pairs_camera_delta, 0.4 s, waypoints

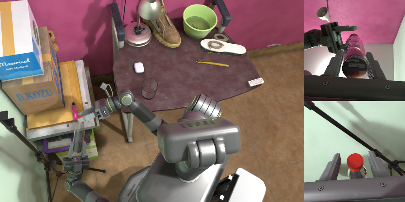R -303 69 1168, -92 40 -5, -19 -33 92, 52. L -328 193 1210, 18 -93 -31, -88 -1 -47, 43. Camera 1980, 10 -44 -89

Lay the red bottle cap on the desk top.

R: position x=+0 y=-2 z=-1 rotation rx=+1.3 ry=+4.9 rz=-5.1 | L: position x=+0 y=+1 z=-1 rotation rx=+0.2 ry=+0.1 rz=+0.0 grip=-5
